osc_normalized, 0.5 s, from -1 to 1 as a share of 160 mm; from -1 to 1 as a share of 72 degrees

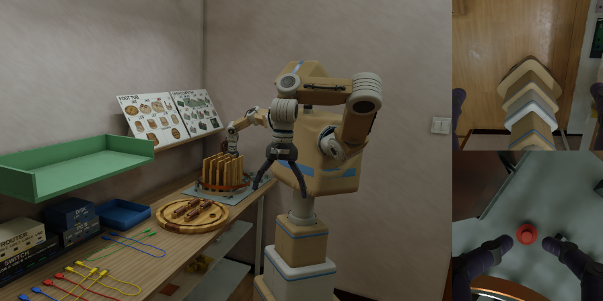R 86 -795 67, -4 -20 -98, -98 20 0, 29, tips 0 -23 146, 0 23 147. L 335 400 376, 0 0 -100, 77 -64 0, 126, tips 0 75 146, 0 -74 147. Base. Camera 766 1233 716, -29 -93 -24, -95 30 2

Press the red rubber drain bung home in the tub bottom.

[0.005, 0.006, -0.165, 0.000, 0.000, 0.000, 0.53, 0.000, 0.000, 0.000, 0.000, 0.000, 0.000, 0.000, 0.000, 0.000, 0.000, 0.000, 0.000, -1.00, 0.000, 0.000, 0.000, 0.000, 0.000, 0.000, 0.000, 0.000, 0.000]
